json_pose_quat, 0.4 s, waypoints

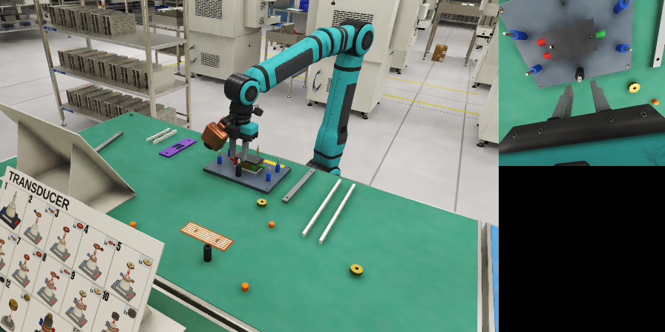R 442 -318 901, 0 0 -100, 35 94 0, 33. Camera 1453 -149 1460, -86 -11 -50, -16 99 6
{"arm": {"position": [0.442, -0.318, 0.901], "rotation": [0.001, 0.180, 0.984, -0.001], "gripper": 0.033}}

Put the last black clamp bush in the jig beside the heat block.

{"arm": {"position": [0.611, -0.319, 0.926], "rotation": [-0.001, 0.180, 0.984, 0.000]}}
